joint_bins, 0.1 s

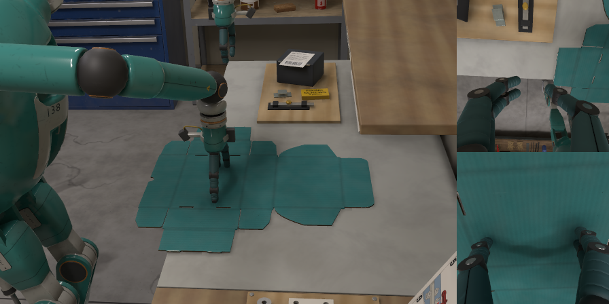R joints 100 33 -100 75 99 -64 -30, 525 -57 816, 1 0 -100, -1 100 0, 126, tips 0 -76 145, 12 75 146, -12 75 146. L joints 119 74 -114 91 -67 71 -57, 509 321 981, 0 0 -100, 0 -100 0, 39, tips 0 29 145, 12 -28 147, -12 -28 147. Torso joints 466. Base. Camera 742 -1320 1602, -13 86 -49, 99 12 -6

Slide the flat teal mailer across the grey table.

130 130 130 130 129 125 128 235 128 128 128 128 128 128 128 128 128 128 128 128 128 128 128 128 80 128 128 128 128 128 128 128 128 128 128 128 128 128
